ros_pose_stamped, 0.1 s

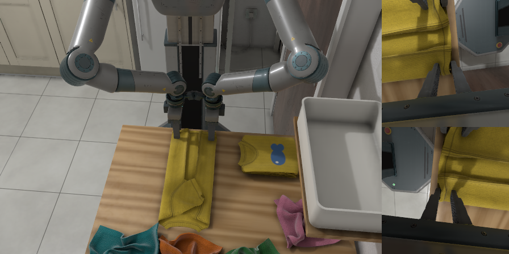R 350 -38 15, 1 0 -100, 100 -5 1, 26. L 356 99 16, 0 0 -100, -100 5 0, 29. Base. Camera 1392 65 1184, -68 -3 -74, -4 100 -1
right_pose: {position: {x: 0.3504, y: -0.0384, z: 0.0154}, orientation: {x: 0.725, y: 0.689, z: 0.004, w: 0.002}}
right_gripper: {position: 0.0259}
left_pose: {position: {x: 0.3559, y: 0.0989, z: 0.0157}, orientation: {x: -0.689, y: 0.725, z: -0.001, w: 0.001}}
left_gripper: {position: 0.0287}
base: {forward: 0.0000, left: 0.0000, turn_left: 0.000}

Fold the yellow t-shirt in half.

right_pose: {position: {x: 0.3566, y: -0.0390, z: 0.0108}, orientation: {x: 0.725, y: 0.689, z: 0.000, w: -0.002}}
right_gripper: {position: 0.0208}
left_pose: {position: {x: 0.3621, y: 0.0993, z: 0.0120}, orientation: {x: -0.689, y: 0.725, z: 0.003, w: -0.003}}
left_gripper: {position: 0.0257}
